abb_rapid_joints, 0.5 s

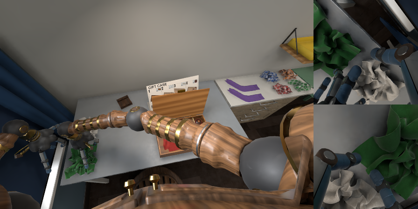R joints -36 58 -80 47 59 -75 -6, 449 405 38, 0 0 -100, 1 100 0, 29, tips 0 -25 179, 146 0 157, 0 24 179, -146 0 158. L joints 101 66 -109 111 60 -83 -75, 447 570 128, 0 0 -100, 1 100 0, 31, tips 0 26 179, 146 0 158, 0 -25 179, -145 0 158. Torso joints 503. Base. Camera 107 -11 936, 55 -11 -83, -19 -98 0
T_ROB_R: MoveAbsJ [-35.8,57.8,-79.7,46.7,59.4,-75.1,-5.7], vmax, fine, tool0;
T_ROB_R: g_MoveTo 29.3;
T_ROB_R: Set_thumb [0.0,-24.6,178.9];
T_ROB_R: Set_index [146.1,-0.1,157.3];
T_ROB_R: Set_middle [0.3,24.3,178.5];
T_ROB_R: Set_ring [-145.6,0.0,157.9];
T_ROB_L: MoveAbsJ [101.3,65.6,-108.6,111.1,60.1,-82.7,-74.8], vmax, fine, tool0;
T_ROB_L: g_MoveTo 31.4;
T_ROB_L: Set_thumb [0.0,25.6,179.0];
T_ROB_L: Set_index [146.0,0.0,157.5];
T_ROB_L: Set_middle [-0.2,-25.4,178.5];
T_ROB_L: Set_ring [-145.3,-0.1,157.8];
Set_torso [503.4];
Set_base [0.0,0.0,0.0];

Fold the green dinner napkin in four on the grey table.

T_ROB_R: MoveAbsJ [-37.7,56.9,-79.2,42.8,59.3,-72.8,-7.3], vmax, fine, tool0;
T_ROB_R: g_MoveTo 29.7;
T_ROB_R: Set_index [146.7,-0.1,157.5];
T_ROB_R: Set_middle [0.3,24.3,178.4];
T_ROB_R: Set_ring [-146.2,0.0,157.9];
T_ROB_L: MoveAbsJ [101.4,65.7,-108.6,111.0,60.1,-82.6,-75.0], vmax, fine, tool0;
T_ROB_L: g_MoveTo 31.6;
T_ROB_L: Set_thumb [0.0,26.1,179.0];
T_ROB_L: Set_index [146.1,0.0,157.5];
T_ROB_L: Set_middle [-0.2,-25.8,178.7];
T_ROB_L: Set_ring [-145.6,-0.1,157.5];
Set_base [0.0,-0.1,0.0];
